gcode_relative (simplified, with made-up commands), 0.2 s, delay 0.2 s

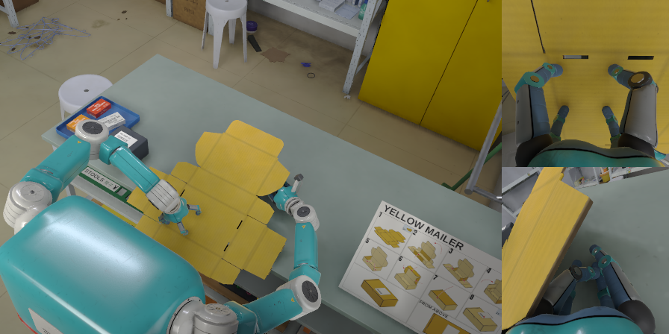R 681 -90 838, 51 81 -28, 15 -41 -90, 0, tips 0 20 110, 18 0 130, 0 25 131, -18 0 130. L 407 85 814, 40 0 -92, 63 73 27, 85, tips 0 50 123, 50 0 123, 0 -49 124, -49 0 123. Base. Camera -315 -502 2072, 61 31 -73, 53 -84 9

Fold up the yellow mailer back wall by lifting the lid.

T1 G91 G1 X0.0 Y0.0 Z0.0 A-0.1 B0.0 C-0.4 S0.0
T1 M100 (middle) 0.0 1.0 0.0
T2 G91 G1 X1.3 Y0.5 Z0.2 A-0.1 B5.2 C0.0 S89.2
